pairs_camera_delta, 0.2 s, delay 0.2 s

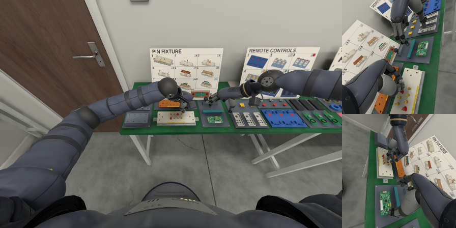R 243 -29 568, 0 61 79, -83 -45 35, 74, tips 15 2 125, 23 91 125, 7 91 125, -10 40 66, -22 39 59. L 72 -22 597, 0 62 79, -70 56 -44, 1, tips 15 -35 124, 17 -56 126, 6 -45 63, -10 -43 56, -22 -42 51. Base. Head 0 52. Camera 1347, 0 -62 -79

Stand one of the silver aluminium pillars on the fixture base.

R: position x=+0 y=+0 z=+0 grip=-1 thumb thumb_x=+0 thumb_y=+0 thumb_z=-1 index index_x=-1 index_y=+0 index_z=+0 middle middle_x=+0 middle_y=+0 middle_z=+0 ring ring_x=+0 ring_y=+0 ring_z=+0 little little_x=+0 little_y=+0 little_z=+0 | L: position x=+50 y=+25 z=+3 rotation rx=+0.1 ry=+0.1 rz=-0.1 grip=-1 thumb thumb_x=+1 thumb_y=-10 thumb_z=-3 index index_x=+1 index_y=+11 index_z=-4 middle middle_x=+0 middle_y=+0 middle_z=+0 ring ring_x=+0 ring_y=+0 ring_z=+0 little little_x=+1 little_y=+1 little_z=+1 | base forward=+0 left=+0 turn_left=+0.0 | head pan=-0.1 tilt=+0.0
